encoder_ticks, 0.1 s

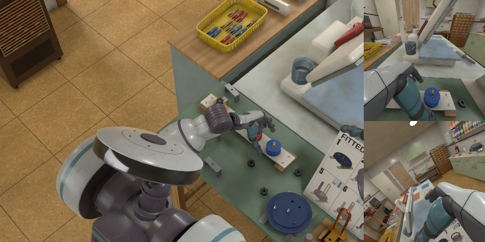R joints 58 75 -7 131 -110 62 -77, 619 -285 1386, 43 77 -47, 87 -50 -2, 119, tips 21 -14 152, 30 130 154, 6 130 155. L joints 32 22 -20 116 23 -71 55, 675 71 890, 10 -54 -83, -98 -22 2, 63, tips 22 -1 154, 21 -114 155, 9 -54 92. Torso joints 505. Camera -258 -520 2547, 39 44 -81, 68 -73 -6
2705,2904,1966,3543,801,2750,1176,119,21,-14,152,30,130,154,6,130,155,2414,2293,1819,3372,2311,1236,2670,63,22,-1,154,21,-114,155,9,-54,92,505

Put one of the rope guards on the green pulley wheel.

2706,2904,1966,3543,800,2751,1177,119,21,-14,152,30,130,154,6,130,155,2405,2371,1857,3393,2449,1254,2590,64,22,0,154,21,-114,155,9,-55,92,505
